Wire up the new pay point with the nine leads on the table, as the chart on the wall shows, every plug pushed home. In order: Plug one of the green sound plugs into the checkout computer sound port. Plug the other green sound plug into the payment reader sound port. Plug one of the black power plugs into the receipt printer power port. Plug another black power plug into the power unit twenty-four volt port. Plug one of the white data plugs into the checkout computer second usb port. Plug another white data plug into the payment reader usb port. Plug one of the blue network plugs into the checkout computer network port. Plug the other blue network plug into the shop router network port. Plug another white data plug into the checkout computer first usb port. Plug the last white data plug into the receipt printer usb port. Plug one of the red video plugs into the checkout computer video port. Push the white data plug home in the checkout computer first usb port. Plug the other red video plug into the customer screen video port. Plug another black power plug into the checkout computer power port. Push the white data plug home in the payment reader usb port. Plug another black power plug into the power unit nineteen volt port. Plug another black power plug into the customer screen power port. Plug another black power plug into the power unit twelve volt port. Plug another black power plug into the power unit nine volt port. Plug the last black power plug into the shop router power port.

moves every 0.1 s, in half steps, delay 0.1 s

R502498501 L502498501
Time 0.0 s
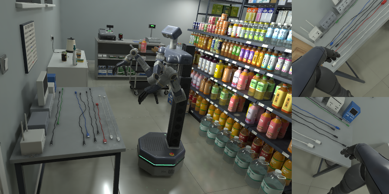C521 R454633721500600500401500489096t515488623i521606624m504606625r487607622l472604602e533635719 L520630566500600500599500511096t515512623i521394624m504394625r487393622l472396602e578631611

Lm500502500
L502498504i498500500m500519499r500511501l500502501
R502500504 L502498504i496500500m500544485r500542494l502524507
Li495500500m502555462r502563467l506554496
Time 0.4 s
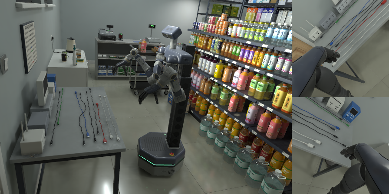C521 R454633721500600500401500489096t515488623i521606624m504606625r487607622l472604602e533635719 L520630566500600500599500511091t515512623i519394624m504416623r487410622l472402605e577631611

Lm502541456r503551448l507561468
Li498500500m502518469l505539455
Ll501511465
Lm500501494l500499484
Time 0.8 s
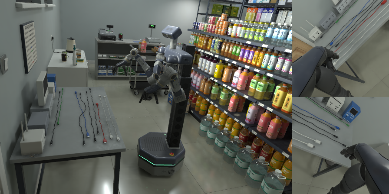C521 R454633721500600500401500489096t515488623i521606624m504606625r487607622l472604602e533635719 L520630566500600500599500511071t515512623i516395624m506456579r490460571l479462566e577631611

Lm500500495r500499495l500499494
Rm500498500 Ll501500497
Ri498500500m500481499r500489501l500498501
Ri496500500m500456485r500458494l502476507 Lr500500499
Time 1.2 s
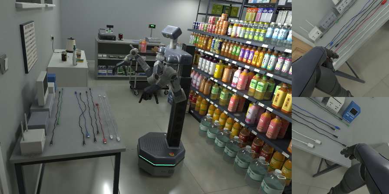C521 R454633721500600500401500489096t515488623i521606624m504601625r487604622l472604603e533635719 L520630566500600500599500511072t515512623i516395624m506456574r490459567l479461560e577631611

Ri495500500m502445462r502437467l506446496
Rm502459456r503449447l507439468
Ri498500500m502482469r502476457l505461455
Rl501489465
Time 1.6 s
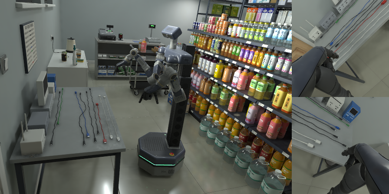C521 R454633721500600500401500489071t515488623i516604624m506544581r490539574l479538577e533635719 L520630566500600500599500511072t515512623i516395624m506456574r490460566l479461560e577631611

Rm500499494r500500496l500501484
Rm500500495r500500498l500501494
Rr500501496l501500497 L499498504
Rr500501496 L486500512500498500500
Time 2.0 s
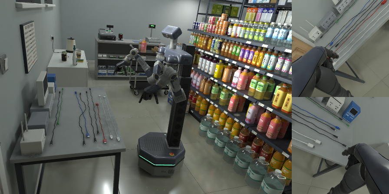C521 R454633721500600500401500489072t515488623i516605624m506544575r490539569l479539561e533635719 L520630566500600500599500511072t515512623i515395624m506456574r490460566l479461560e577631611

Rr500500498 L461504526501496498500e492506501
Rr500500499 L436508545501494498500e490506500
L415512567503492500500e484508501
L402516592507494500500e479512502
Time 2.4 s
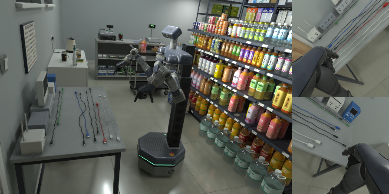C521 R454633721500600500401500489072t515488623i516605624m506544574r490540567l479539560e533635719 L507632575501600502599498515072t515512623i515395624m506456574r490460566l479461560e575632612

L393520618510496503500e475514504
L393524642513496507500e474516506
L402526664517498507500e474518506
L421528675520502507500e474516506
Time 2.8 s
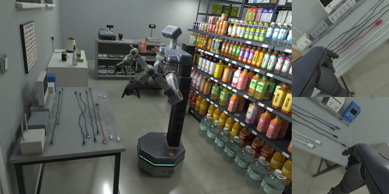C521 R454633721500600500401500489072t515488623i516605624m506544574r490540567l479539560e533635719 L483638606498599511598500517071t515512623i515394624m506456574r490460566l479461560e569635612

L443526678523506506500e478516506
L464520669525506506500e480514508
L484514646524506505500e483514507
L497510614520506502500e488510506
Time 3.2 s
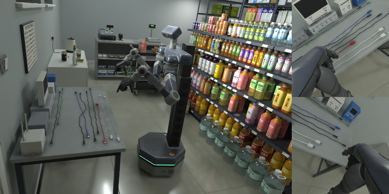C521 R454633721500600500401500489072t515488623i516605624m506544574r490540567l479539560e533635719 L474643642496596528599500513071t515512623i515394624m506456574r490460566l479461560e564638614

L502506576514504501500e492506504
L503502537
L502500511
hold
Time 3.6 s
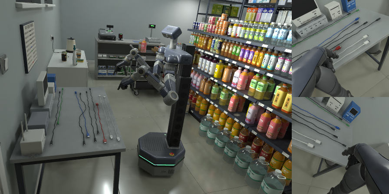C521 R454633721500600500401500489072t515488623i516605624m506544574r490540567l479539560e533635719 L474644652496594534599500511071t515512623i515394624m506456574r490460566l479461560e563639614

L502498501
hold
hold
hold
L503496502
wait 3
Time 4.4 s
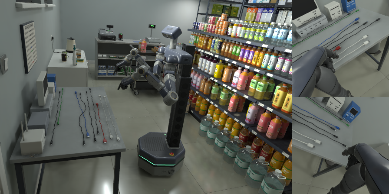C521 R454633721500600500401500489072t515488623i516605624m506544574r490540567l479539560e533635719 L474643652496594534599500511071t515512623i515394624m506456574r490460566l479461560e563639614

hold
R498494503499502502500
R494490505495502504500e490500503
R490484507491504506500e483504507
R483478510490506507500e476504510
R479472512489508509500e472502512
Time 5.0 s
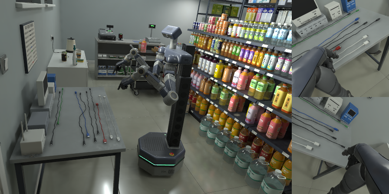C521 R452630722497600496400497492072t515488623i516605624m506544574r490540567l479539560e530636720 L474644652496594534599500511071t515512623i515394624m506456574r490460566l479461560e563639614

R475466514485508511500e467504515
R473462517482508514500e460506521
R470456521481510516500e457510526
R469450522479510515500e452506529
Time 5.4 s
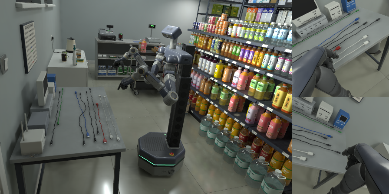C521 R445623724487598485401487499072t515488623i515605624m506544574r490540567l479539560e522637725 L474644652496594534599500511071t515512623i515394624m506456574r490460566l479461560e563639614

R470446525478510516500e447506536
R472444529479508519500e445508542
R473442530479506519500e444506546
R478440531479506519500e446508555
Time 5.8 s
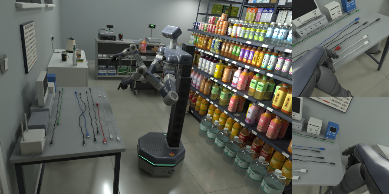C521 R438611729473592472404475509072t515488623i515605624m506544574r490540567l479539560e510638733 L474644652496594534599500511071t515512623i515394624m506456574r490460566l479461560e563639614

R482442532480504520500e447510563
R487448532483502520500e448510569
R489454532487500518500e451508575
R493460530489496515500e454504580
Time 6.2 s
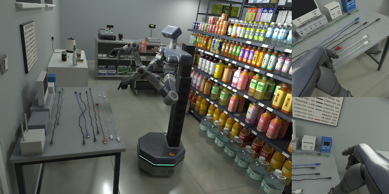C521 R433598735460583461408463516072t515488623i515605624m506544574r490540567l479539560e498640748 L474644652496594534599500511071t515512623i515394624m506456574r490460566l479461560e563639614

R499468529491496513500e461506588
R505478528493494510500e468508593
R507490527494492505500e474506597
R511502525494492501500e483506599
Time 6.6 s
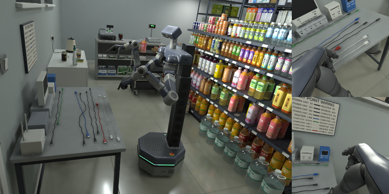C521 R432592741455577455411456514072t515488623i515605624m506544574r490540567l479539560e491641768 L474643652496594534599500511071t515512623i515394624m506456574r490460566l479461560e563639614

R515516523496492495500e492506600
R518528523499492492500e501506602
R521538525498492486500e510504603
R526550526497492480500e519504600
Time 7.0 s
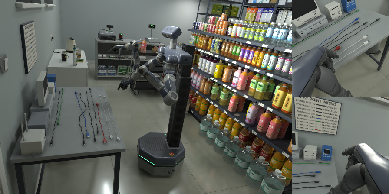C521 R436597745460578452409460510072t515488623i515606624m506544574r490540567l479539560e491642791 L474644652496594534599500511071t515512623i515394624m506456574r490460566l479461560e563639614

R532558528498492476500e527504596
R535562530499494474500e532502592
R534564535500496473500e538500587
R535564537501496474500e545498582
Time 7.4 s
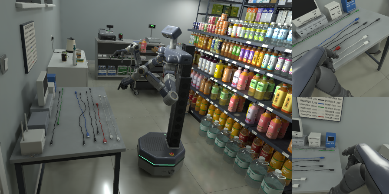C521 R443610751477583449403477507072t515488623i515606624m506544574r490540567l479539560e498643811 L474644653496594534599500511071t515512623i515394624m506456574r490460566l479461560e563639614

R532560541505496476500e547496578
R529556545507494480500e550494571
R524550549508492486500e553494563
R520546551510492490500e554492559
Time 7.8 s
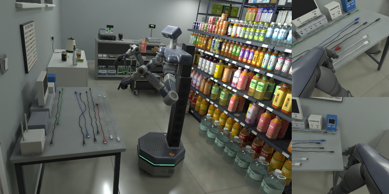C521 R450624760493587451400493503072t515488623i515606624m506544574r490540567l479539560e510642827 L474643653496594534599500511071t515512623i515394624m506456574r490460566l479461560e563639614

R517540552512492494500e553490553
R516536553511492495500e553490546
R515534551510492497500e552492540
R515530548510492500500e550492533
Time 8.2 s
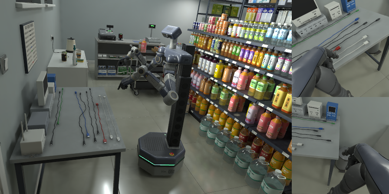C521 R454633772500591458400498496072t515488623i515606624m506544574r490540567l479539560e522641837 L474643653496594534599500511071t515512623i515394624m506456574r490460566l479461560e563639614

R513528544508494499500e548492529
R514526539506494499500e544492524
R514522535506496499500e540494519
R513518529506496499500e533494516
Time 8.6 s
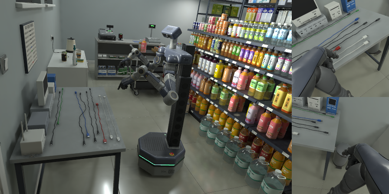C521 R456640781502593463400499491072t515488623i515606624m506544574r490540567l479539560e532639842 L474643653496594534599500511071t515512623i515394624m506456574r490460566l479461560e563639614

R511516525e529494514
R510514520503498500500e525496510
R508508516e518496506
R506504509e512498504
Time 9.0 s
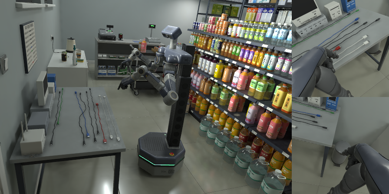C521 R459643786504594466401500489072t515488623i515606624m506544574r490540567l479539560e537638845 L474643653496594534599500511071t515512623i515394624m506456574r490460566l479461560e563639614

R504502505
R503500502500498500500
hold
hold
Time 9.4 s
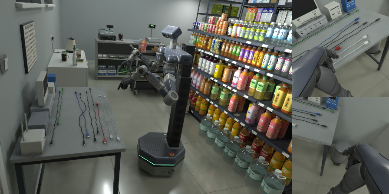C521 R459644787504594466401500488072t515488623i515606624m506544574r490540567l479539560e538638845 L474643653496594534599500511071t515512623i515394624m506456574r490460566l479461560e563639614

hold
hold
hold
R503498500
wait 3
R503492500 L502492501
R503480500e499480502 L502480501e500480500
R503464500e500464500 L503464500e502464501
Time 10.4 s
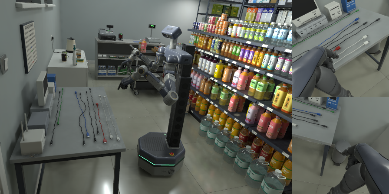C521 R459642787504594466401500489072t515488623i515606624m506544574r490540567l479539560e538636845 L474642653496594534599500511071t515512623i515394624m506456574r490460566l479461560e563637614

R502452501e497454500 L503452500e500454500
R502448501e493452503 L503446500e495452496
R502454501e496456502 L502452501e497456498
R503458500e498460499 L502460501e500460500
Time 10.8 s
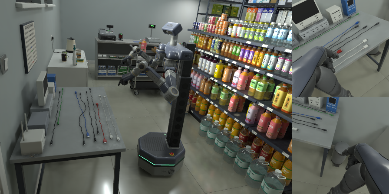C521 R459632787504594466401500489072t515488623i515606624m506544574r490540567l479539560e537626845 L474632653496594534599500511071t515512623i515394624m506456574r490460566l479461560e563627613

R503458500e498458499 L502458501e500460500
R503458500e500458500 L503458500e500460500
R503462500e500460500 L503462500e502460501
R502470501e505466496 L503470500e505466504
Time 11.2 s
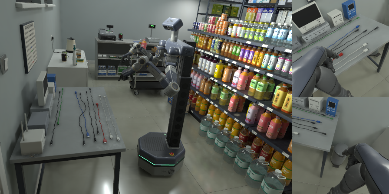C521 R459623787504594466401500489072t515488623i515606624m506544574r490540567l479539560e538617845 L474623653496594534599500511071t515512623i515394624m506456574r490460566l479461560e563618614

R502484501e505482496 L502484501e504480505
L502496501
hold
hold
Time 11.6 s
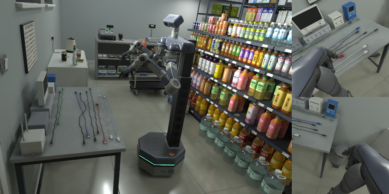C521 R459620787504594466401500489072t515488623i515606624m506544574r490540567l479539560e539615845 L474620653496594534599500511071t515512623i515394624m506456574r490460566l479461560e564616614

hold
R503528500 L503528500
R503560500 L503560500
R503572500 L503572500502500501500
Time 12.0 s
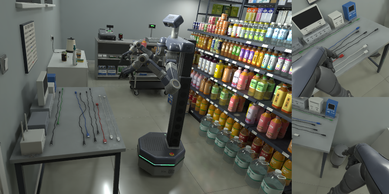C521 R459625787504594466401500489072t515488623i515606624m506544574r490540567l479539560e541619842 L474625653497594534599500511071t515512623i515394624m506456574r490460566l479461560e566620617

R502570501e533538475 L503570500e529540535
R502572501e533534475 L502570501e527534534
R503566500502502501500e530532475 L502566501e523532534
R503540500 L502540501
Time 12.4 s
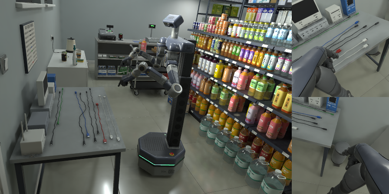C521 R459641787504594466401500489072t515488623i515606624m506544574r490540567l479539560e549627836 L474641653496594535599500511071t515512623i515394624m506456574r490460566l479461560e572628625

L503512500
hold
hold
hold
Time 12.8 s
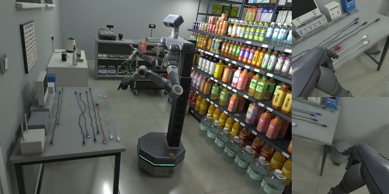C521 R459644787503594466401500489072t515488623i515606624m506544574r490540567l479539560e550628836 L474644653496594534599500511071t515512623i515394624m506456574r490460566l479461560e573629626

hold
L501498498
hold
L501500498
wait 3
B501501500
B505505502
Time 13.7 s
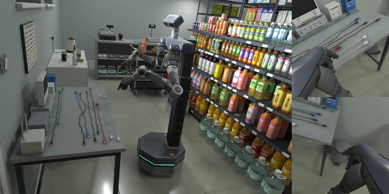C521 R459644787503594466401500489072t515488623i515606624m506544574r490540567l479539560e549628836 L474644652496594534599500511071t515512623i515394624m506456574r490460566l479461560e573629626

B511511504
B518518506
B523524508
B528529509
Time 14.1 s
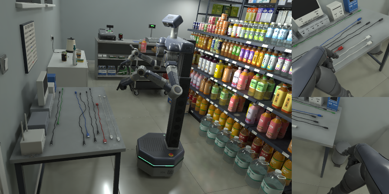C521 R454644780504594466401500488072t515488623i515606624m506544574r490540567l479539560e541628827 L471644645495594534599500513071t515512623i515394624m506456574r490460566l479461560e568629618

B533533511
B537537513
B540541514
B543544514
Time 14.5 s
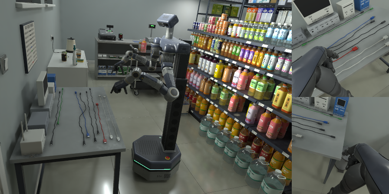C521 R439644758505594466401500484072t515488623i515606624m506544574r490540567l479539560e524628808 L460644624494594534599500516071t515512623i515394624m506456574r490460566l479461560e558629600

B545547515
B547549517
B548550517
B549550517
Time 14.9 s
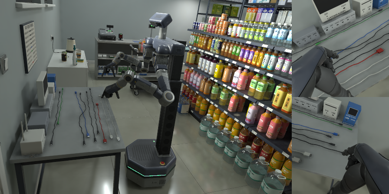C521 R420644728507594467402500480072t515488623i515606624m506544574r490540567l479539560e502628782 L448644596493594534598500521071t515512623i515394624m506456574r490460566l479461560e547629576

B548549516
B547548516
B545546516
B543544515
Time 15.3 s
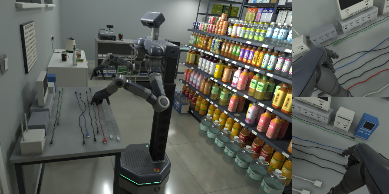C521 R402644696508594467403500475072t515488623i515606624m506544574r490540567l479539560e482628755 L437644565491594533597500526071t515512623i515394624m506456574r490460566l479461560e537629551

B539541513
B535537512
B531532511
B527527509
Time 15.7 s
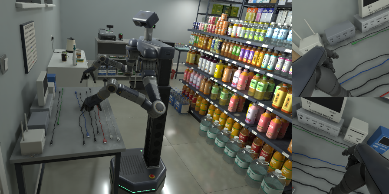C521 R389644670510594468404500471072t515488623i515606624m506544574r490540567l479539560e467628733 L429644540490594533596500530071t515512623i515394624m506456574r490460566l479461560e530629532

B522521507
B516516506
B510510504
hold
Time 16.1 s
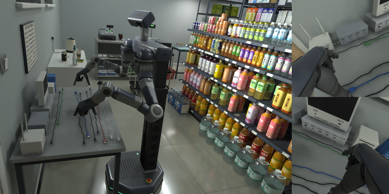C521 R382644656511594468405500469072t515488623i515606624m506544574r490540567l479539560e460628723 L425644528489594533595500532071t515512623i515394624m506456574r490460566l479461560e527629523

hold
hold
hold
hold
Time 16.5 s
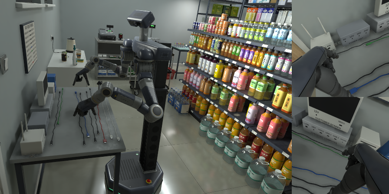C521 R383644657510594468405500469072t515488623i515606624m506544574r490540567l479539560e460628723 L425644528489594533595500532071t515512623i515394624m506456574r490460566l479461560e527629523

hold
hold
hold
hold
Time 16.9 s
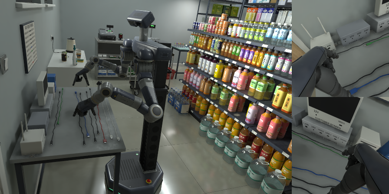C521 R382644656510594468405500469072t515488623i515606624m506544574r490540567l479539560e460628723 L425644527489594533595500532071t515512623i515394624m506456574r490460566l479461560e527629523

R495512462t500507502i500493502
R490526421t500512501i500489501
R487530405t500511501i500489501
R489528406t500510499i500488495
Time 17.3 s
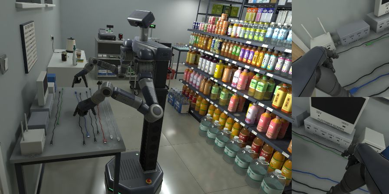C521 R380648646511594468405500469058t515497625i516596626m506544574r490540567l479539560e453631717 L425644528489594533595500532071t515512623i515394624m506456574r490460566l479461560e527629523

R491528407t500509495i500488488e448510460
R491524407497500500500t500511488i501487483e446506459
R489524409t501511483i501490487e446504451
R488524407t501509487i501490494e447504447
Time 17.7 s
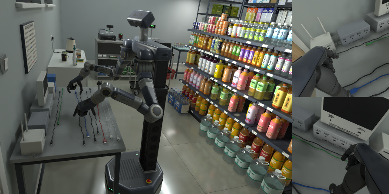C521 R378654625511594467405500468036t516510617i516579611m506544574r490540567l479539560e441632708 L425644528489594533595500532071t515512623i515394624m506456574r490460566l479461560e527629523

R489524406t501512493i501490499e449500444
R488524407t500511498i500495500e450498442
R488524407499502502500t501510499i501495500e453494439
R488524407t499500499i500497499r500501499l500500499e455492436
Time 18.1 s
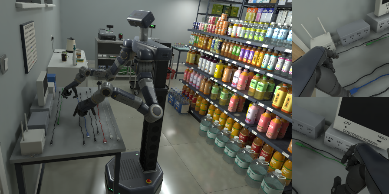C521 R375660604511594467405501469018t517524607i517569608m506544574r490540567l479539560e429631695 L425644528489594533595500532071t515512623i515394624m506456574r490460566l479461560e527629523

R488524410t500507497i502488495m500500498r500500497l500500498e457488432
R488526410497500500500t501500500i500498500m500500501r500500499l500501500e461488430
R487530412t501501500m500500501l500500501e468486428
R488538415t501501500i500499501m500500501l500500501e475486425
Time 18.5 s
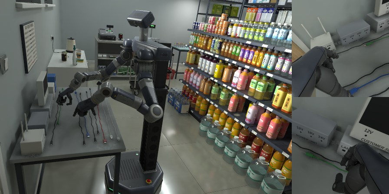C521 R372666583512594467405500468010t517528606i518563606m506543574r490540565l479539559e421628680 L425644527489594533595500532071t515512623i515394624m506456574r490460566l479461560e527629523

R486542416t500501501i500502501r500500501e480484422
R489540423e485484425
R494524454
R497506488
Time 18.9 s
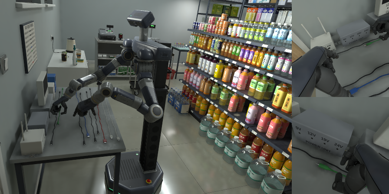C521 R370675566512594467405501468011t518529607i518565608m506543574r490540566l478539560e417625665 L425644527489594533595500532071t515512623i515394624m506456574r490460566l479461560e527629523

hold
Ri499501500
R497500500t500501500i499500500
R502516487498502499500
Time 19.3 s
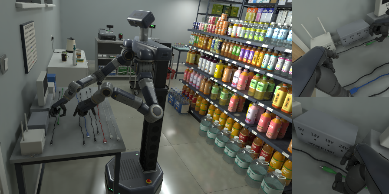C521 R370675565511593466405500469011t518529607i518565608m506543574r490540566l478539560e418626665 L425644528489594533595500532071t515512623i515394624m506456574r490460566l479461560e527629523

R504532474498504499500
R504540478
R501536488
R498530499
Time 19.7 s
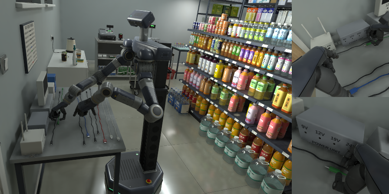C521 R371682560510593465405499470009t518529607i518564608m506543574r490540566l478539560e419627659 L425644527489594533595500532071t515512623i515394624m506456574r490460566l479461560e527629523

R496522505
R496514505i499503500
Rt500505500i500501501
hold
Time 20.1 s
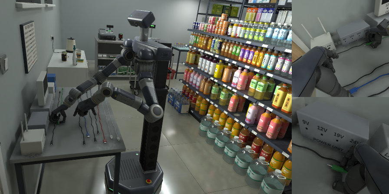C521 R371684559509593464405498470008t518530606i518563606m506543574r490540566l478539560e420627659 L425644528489594533595500532071t515512623i515394624m506456574r490460566l479461560e527629523

hold
Rt500503500
hold
R498512506t499499500i499501501
